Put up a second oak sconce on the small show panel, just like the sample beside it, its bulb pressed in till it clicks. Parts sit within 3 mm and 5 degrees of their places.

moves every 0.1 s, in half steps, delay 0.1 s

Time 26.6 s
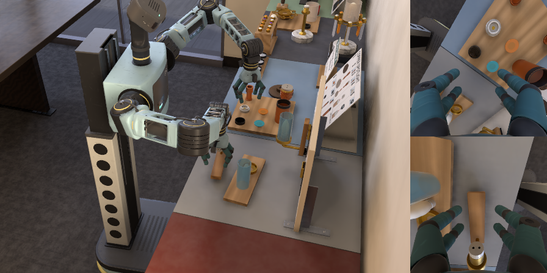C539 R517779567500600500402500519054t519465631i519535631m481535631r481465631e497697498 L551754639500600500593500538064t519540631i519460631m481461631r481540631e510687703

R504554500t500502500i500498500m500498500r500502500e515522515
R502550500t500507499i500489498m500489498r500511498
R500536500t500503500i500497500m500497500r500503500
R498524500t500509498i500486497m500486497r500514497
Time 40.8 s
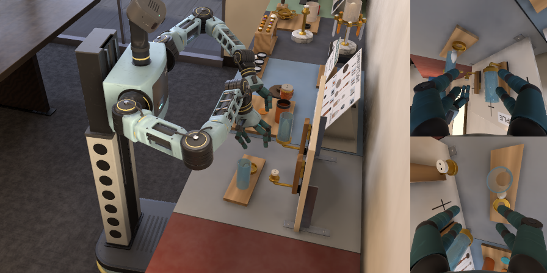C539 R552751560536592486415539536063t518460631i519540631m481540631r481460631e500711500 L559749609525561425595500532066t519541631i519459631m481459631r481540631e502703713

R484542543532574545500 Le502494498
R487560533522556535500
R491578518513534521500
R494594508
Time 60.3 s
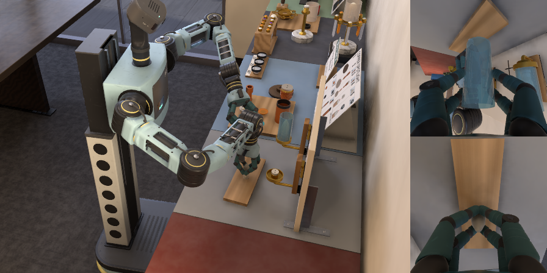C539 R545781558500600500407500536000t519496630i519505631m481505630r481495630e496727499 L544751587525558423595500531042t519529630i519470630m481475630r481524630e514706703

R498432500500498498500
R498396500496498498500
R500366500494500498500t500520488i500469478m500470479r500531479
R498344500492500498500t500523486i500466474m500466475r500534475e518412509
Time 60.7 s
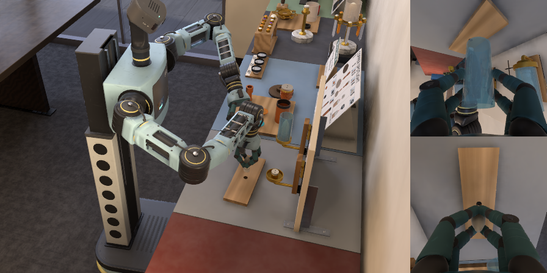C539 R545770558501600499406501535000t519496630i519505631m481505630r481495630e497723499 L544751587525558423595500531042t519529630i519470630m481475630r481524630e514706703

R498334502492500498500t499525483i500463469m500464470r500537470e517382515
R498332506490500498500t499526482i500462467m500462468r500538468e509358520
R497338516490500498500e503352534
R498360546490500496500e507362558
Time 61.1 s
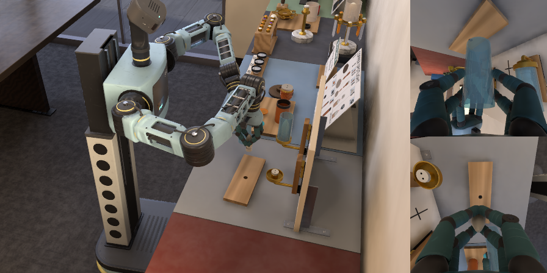C539 R545744558502600494406504535000t519496630i519505630m481504630r481495630e500707500 L544751587525558423595500531042t519529630i519470630m481475630r481524630e514706703

R497388578492500496500t499524484i500464471m500465472r500535472e514386581
R497422608492500496500t499521487i500467476m500468476r500532476e522420603
R497450618492500498500t499518489i500471480m500472480r500529480e527448613
R496472600494500498500t500521487i500467476m500468477r500532477e520468595
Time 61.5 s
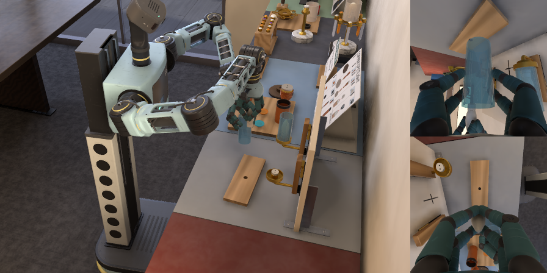C539 R545726571504599489406507535000t519496630i519505631m481504630r481495630e502687512 L544751587525558423595500531042t519529630i519470630m481475630r481524630e515706703

R497484570t500523485i500464472m500465473r500535473e511478568
R496492536t500526482i500461467m500462468r500538468e504486536
Rt499524484i500464471m500465472r500536472
Rt499519489i500470480m500471480r500529480
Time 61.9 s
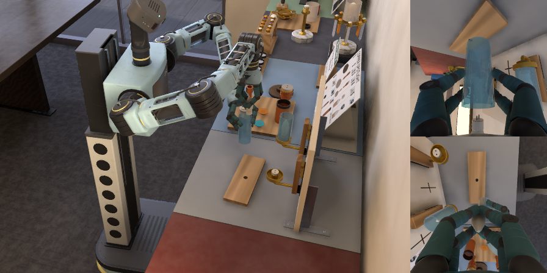C539 R545723582504599487407508535000t519496630i519505630m481504630r481495630e504682525 L544751587525558423595501531042t519529630i519470630m481475630r481524630e515706703

Rt499518489i500471480m500472480
hold
hold
R501500488502506498500
R507502474502514498500
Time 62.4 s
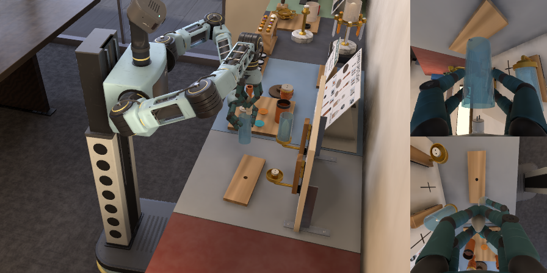C539 R545723583504599487407508535000t519496630i519506631m481505630r481495630e504682525 L544751587525558423595500531042t519529630i519470630m481475630r481524630e514706703

R517510441506532498500
R528516407508550496500
R539524374510568496500
R546526354512580495500e470522409
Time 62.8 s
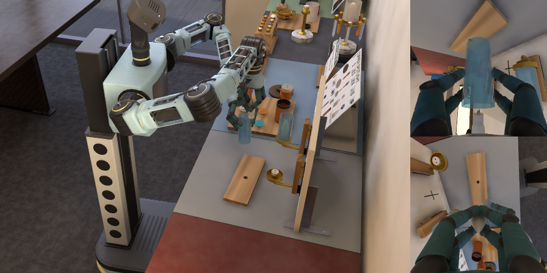C539 R548725576504599489413509548000t519496630i519506631m481505630r481495630e503683519 L544751587525558422595501531042t519529630i519470630m481475630r481524630e514706703

R549528344512586495500e466524413
R551530342512588497500t499521487i500467476m500468477r500532477e465524423
R549530348510582498500t499523485i500464472m500465473r500535473e471528437
R550530362510574500500t499526482i500461467m500462468r500538468e478526455
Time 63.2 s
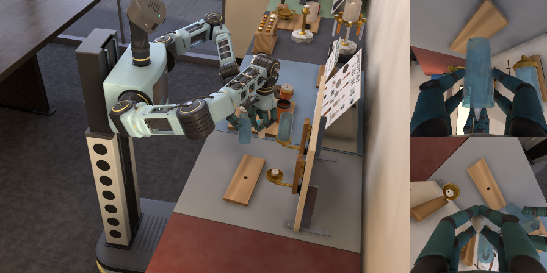C539 R556729552502600495443506582000t519496630i519506631m481505630r481495630e498687505 L544751587525558423595500531042t519529630i519470630m481475630r481524630e514706703

R545530392506556500500 Li501527491m501518494r501480493
R539528426504540500500
R528522461
R517512483i500462468 Li501526491m501518494r501480493
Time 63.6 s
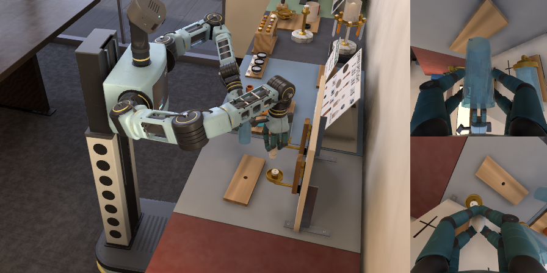C539 R563735532501600499476501597000t519496629i519505631m481504630r481495630e495691499 L544751587525558423595500531042t519529630i519470630m481475630r481524630e514706703

hold
Rt500521487i500467475m500468476r500532476
R498500500t500518490i500470480m500472481r500529481
hold
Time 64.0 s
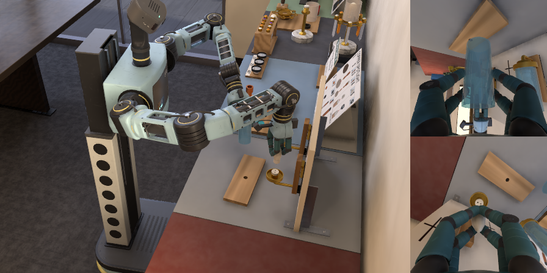C539 R566736530501600499479501598000t519496630i519505631m481504630r481495630e496692499 L544751587525558423595500531042t519529630i519471630m481476630r481524630e514706703

Rt499518489m500471480
Li501526492m501518495r501480493
hold
hold
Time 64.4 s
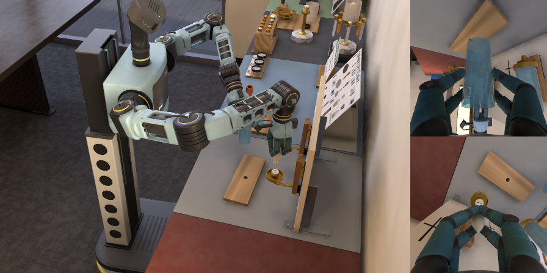C539 R566736530501600499479501598000t519496630i519506631m481504630r481495630e496692499 L544751587525558423595500531042t519529630i519471630m481476630r481524630e514706703

R498502500
R498508500
R498518502500502500500
R496528502
R496534504502504498500
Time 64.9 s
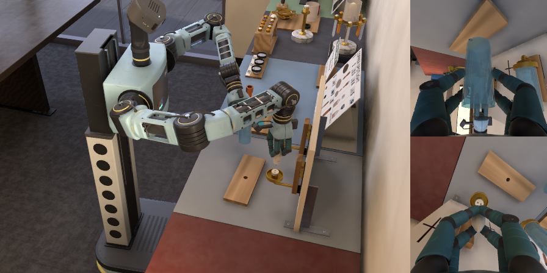C539 R566738530501600499479501598000t519496630i519506631m481504630r481495630e496693499 L544751587525558423595500531042t519529630i519471630m481476630r481524630e514706703

R496534502
R498530502
R498524500
R498520500
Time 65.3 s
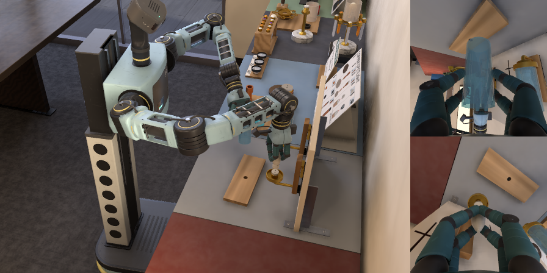C539 R566743530502600500481500598000t519496630i519506631m481504630r481495630e496695498 L544751587525558423595500531042t519529630i519471630m481476630r481524630e514706703

R498516500
R496512500
R498508500
hold
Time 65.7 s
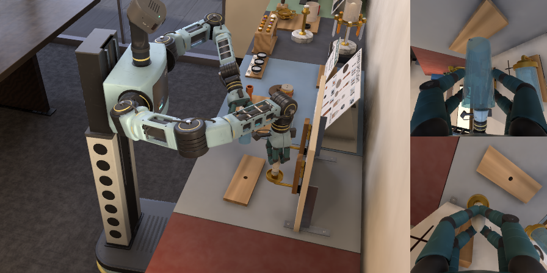C539 R566746530502600500481500598000t519496630i519506631m481504630r481495630e496697497 L544751587525558423595500531042t519529630i519471630m481476630r481524630e514706703

R498502500
hold
hold
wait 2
R498500500
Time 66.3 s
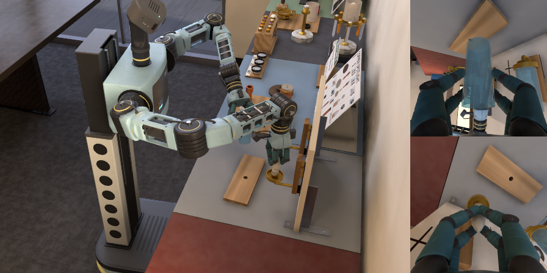C539 R566747530502600500481500598000t519496630i519506631m481504630r481495630e496697497 L544751587525558423595500531042t519529630i519471630m481476630r481524630e514706703

R498504500 Li501526492m501518495r501480493
R498508500 Li501526492m501518495r501480493
R498510500 Li501526491m501518494r501480493
R496512500t499520488i500469478m500470478r500531478 Li501526491m501518494r501480493
R498516500t499522486i500465474m500467475r500534475 Li501526491m501518494r501480493
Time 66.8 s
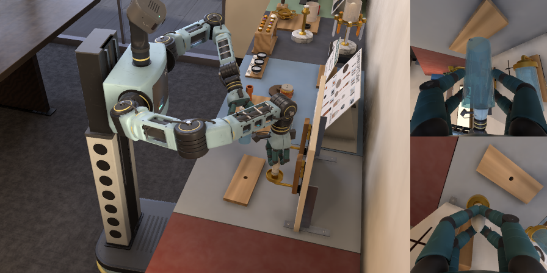C539 R566748530502600500481500598000t519496630i519506631m481504630r481495630e496697497 L544751587525558423595500531042t519529630i519471630m481476630r481524630e514706703

R498518498t499524483i500463469m500464470r500537470 Li501526491m501518494r501480493
R498520498500500502500t499525482i500461467m500463468r500538468 Li501526492m501518495r501480493
Li501526492m501518495r501480493
Rt499525483 Li501526491m501518494r501480493
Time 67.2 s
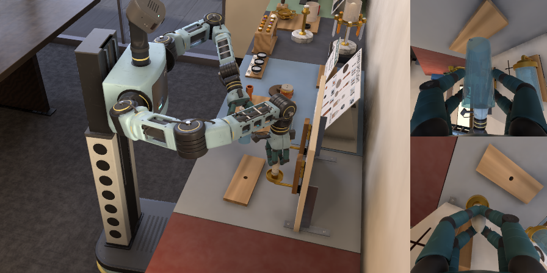C539 R566748531502600500481500598000t519497629i519506631m481504630r481495630e496698497 L544751587525558423595500531042t519529630i519471630m481476630r481524630e515706703

Li501526491m501518494r501480493
Li501526491m501518494r501480493
Li501526491m501518494r501480493
Li501526491m501518494r501480493
Rt500522486i500464472m500466473r500535473 L500496498i501526492m501518495r501480494
R498514498t500510494i500479486m500481487r500520487 L500490498i501526492m501518495r501480494
R498510498t499495501i500501498m500502499r500499499 L500476498i501526491m501518494r501480493
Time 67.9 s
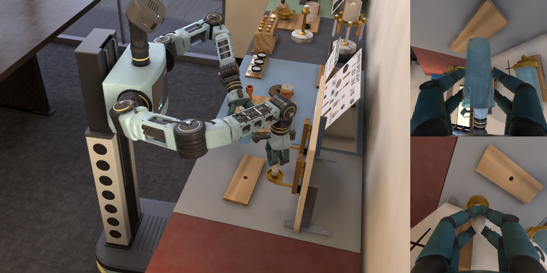C539 R566748531502600500481500598000t519497629i519506631m481504630r481495630e496698497 L544751587525558423595500531042t519529630i519471630m481476630r481524630e515706703

R498508498t499489502i500509500m500510501r500491501 L502460494500498500500i501526491m501518494r501480493
R498504498i500509501e500494502 L503448486502496500500i501526491m501518494r501480493
Rt499492502i500509502m500508502r500491502 L509442472502494500500i501526491m501518494r501480493
R496490500t500488501i500515502m500513501r500485501 L514444457504494500500i501526491m501517494r501480493
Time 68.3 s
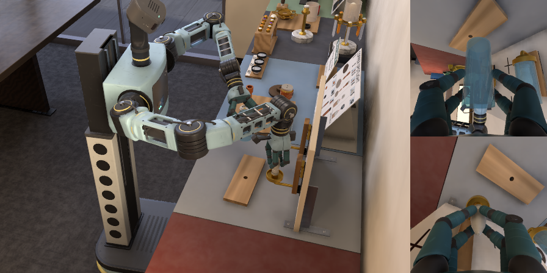C539 R566749530501600500481500598007t519488631i519511630m481511630r481490630e496698497 L544746586526558423595501532042t519529630i519471630m481476630r481524630e515704703

R496478500t500486500i500516500m500515500r500484500 L518450443502492500500i501526491m501517494r501480493
R496458500500500498500i500512500 L521456435502490500500i501526491m501517494r501480493e543464432
R498434498500500494500r500493500 L523458433502490500500i501526492m502517495r501480493
R490416492500500490500t500493500i500507500m500508500r500493500 L525460433504490502500i501526492m502517495r501480493
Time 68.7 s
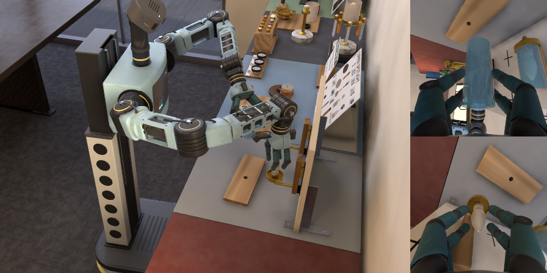C539 R566747530502600500481500598036t519474631i519526631m481525631r481474631e496696497 L547738578529560425593500536042t519529630i519471630m481476630r481524630e520699695

R477408479499500486500t500489500i500511500m500511500r500489500 L525458433504490502500i501526492m502517495r501480493
R454424456499500486500m500510500 L525458431502490500500i501526492m502517495r502480493
R429448427499500488500t500494500e425488431 L523460431502490500500i501526492m502517495r502481493
R408474402r500497500e402502418 L523460431502490500500i501526492m502517495r502481493
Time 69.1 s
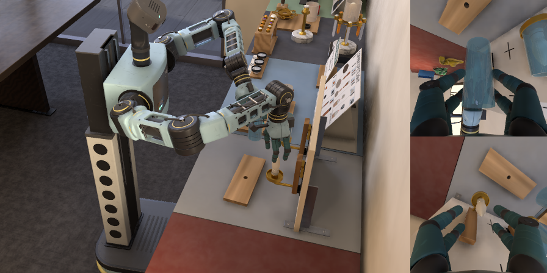C539 R563733528508600500481502598055t519464631i519535631m481535631r481465631e491692494 L552731567532562428591500541042t519529630i519471630m481476630r481524630e526693683

R393490387 L523460431504490500500i502526491m502517494r502481493
R387500379 L525458431502490500500i502526492m502517495r502481494
R385502377 L525458433502490500500i502526492m502517495r502481494
R389502381 L525460433502490500500i502526492m502517495r502481494e505476420
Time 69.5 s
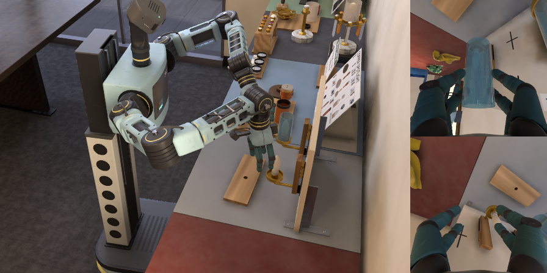C539 R548730511512599500481503598060t519462631i519538631m481538631r481462631e473694480 L556725555535564431589500546042t519529630i519471630m481476630r481524630e529689670

R395502390 L525462433502492500500i502526492m502517495r502481494e500478418
R414502412 L527468433502492500500i502526492m502517495r502481494
R437502437498500502500 L529476431i502526492m502517495r502481494
R462502464 L529486431i502526492m502517495r502481494
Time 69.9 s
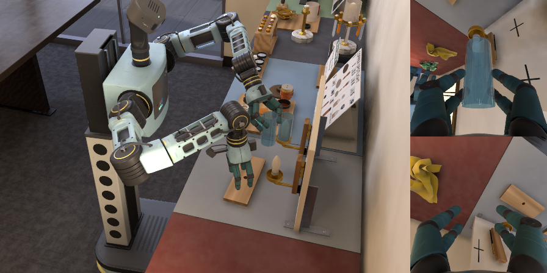C539 R531731493512599500481502598060t519462631i519538631m481538631r481462631e454700473 L560719544538565434587500550042t519529630i519471630m481476630r481524630e529686656

L527496435500498498500i502526492m502517495r502481494
R492500496 L524502445500498498500i502526492m502517495r502481494
L516504461i502526492m502517495r502481494
L509502480i502526492m502517495r502481494
